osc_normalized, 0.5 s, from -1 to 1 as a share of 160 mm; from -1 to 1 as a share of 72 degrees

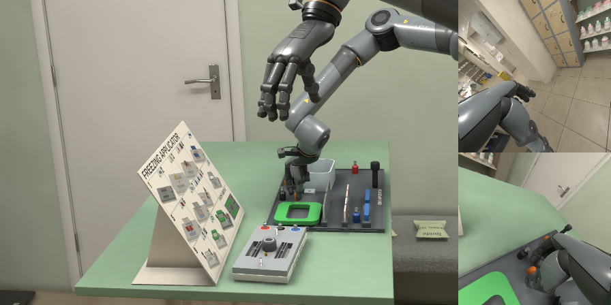R 550 -387 35, 0 0 -100, 25 -97 1, 23, tips 17 27 123, 25 68 124, 6 67 124, -13 40 66. L 602 337 463, 0 0 -100, -71 -70 0, 96, tips 17 13 122, 29 -106 123, 6 -107 125, -18 -107 121. Camera 682 1517 748, 2 -96 -29, -100 0 -7

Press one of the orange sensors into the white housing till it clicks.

[0.000, 0.000, 0.000, 0.000, 0.000, 0.000, 0.78, -0.001, 0.028, 0.006, -0.009, -0.047, 0.009, 0.000, -0.047, 0.005, 0.001, -0.003, 0.010, 0.000, 0.000, 0.000, 0.000, 0.000, 0.000, -1.00, 0.000, 0.000, 0.000, 0.000, 0.000, 0.000, 0.000, 0.000, 0.000, 0.000, 0.000, 0.000]
